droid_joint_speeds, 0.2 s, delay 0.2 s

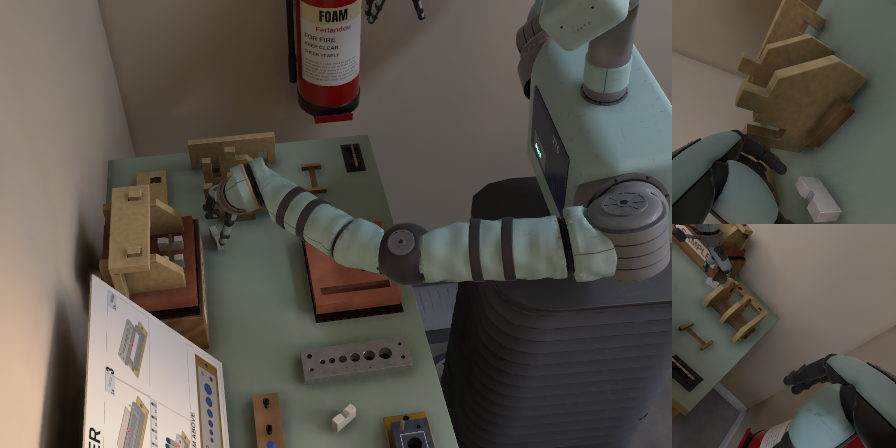R joints -49 76 83 136 123 -92 52, 291 -423 1091, 0 0 -100, 100 0 0, 81, tips 13 -10 103, 18 89 104, 3 90 105. L joints 84 9 -58 41 79 -54 -14, 662 -87 884, 32 12 -94, -37 93 0, 38, tips 13 -4 105, 13 -74 105, 5 -37 62. Torso joints 227. Base. Camera 544 898 1931, -7 -68 -73, -100 10 1

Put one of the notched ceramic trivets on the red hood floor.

[0.00, 0.00, 0.01, 0.01, 0.00, 0.00, 0.01, 0.00, 0.000, 0.000, 0.000, 0.000, 0.000, 0.000, 0.000, 0.000, 0.000, -0.05, -0.04, 0.00, -0.08, -0.02, 0.09, -0.09, 0.64, 0.000, -0.010, 0.000, 0.000, 0.021, 0.000, 0.000, 0.000, 0.000, 0.000, 0.000, 0.000, 0.00]
